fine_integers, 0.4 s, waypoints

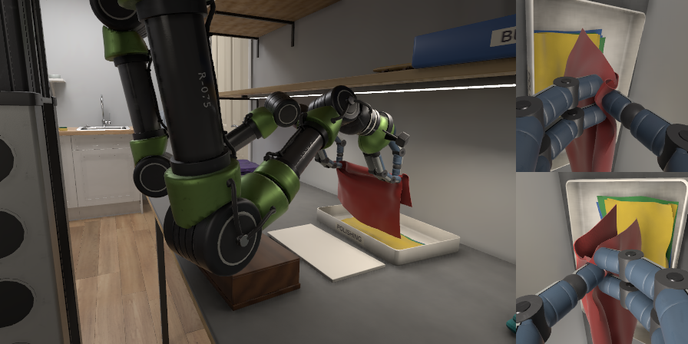R 602 -88 998, 56 0 -83, -83 0 -56, 0, tips 0 -7 146, 12 3 146, -12 3 148. L 604 110 996, 55 0 -83, 83 0 55, 0, tips 0 9 145, 12 -8 147, -12 -3 146. Base. Camera 6 -589 1147, 44 88 -20, 90 -45 1
60231,-8785,99780,-18824,18873,-5726,0,0,-666,14568,1152,290,14619,-1151,349,14764,60414,11042,99626,18903,18842,5726,0,0,871,14488,1151,-778,14715,-1151,-262,14570,0,0,0

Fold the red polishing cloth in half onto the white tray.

56135,-8986,100611,-18876,18911,-5678,34,0,1887,13055,1151,-1495,13616,-1151,-1873,13591,56245,10771,100565,18936,18858,5710,0,0,-1471,13206,1152,1379,13653,-1151,1337,13695,5,-2,-1
